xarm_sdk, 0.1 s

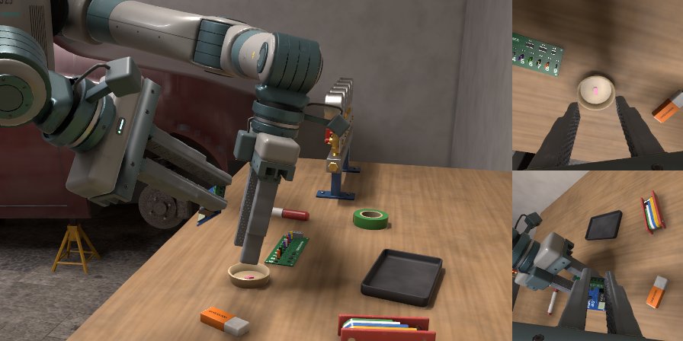R 539 -359 1010, 60 59 -54, -7 -63 -77, 19. L 559 -237 893, -20 -6 -98, 29 -96 -1, 51. Camera 664 -984 1202, -12 96 -25, 99 13 1
right.set_servo_cartesian([539.1, -359.3, 1010.4, -125.2, -19.7, -32.1])
right.set_gripper_position(124)
left.set_servo_cartesian([559.1, -236.8, 893.5, -179.7, 12.0, 16.8])
left.set_gripper_position(338)

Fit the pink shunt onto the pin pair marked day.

right.set_servo_cartesian([539.0, -359.4, 1010.4, -125.2, -19.7, -32.1])
right.set_gripper_position(0)
left.set_servo_cartesian([558.0, -236.1, 886.3, -180.1, 12.1, 16.8])
left.set_gripper_position(72)
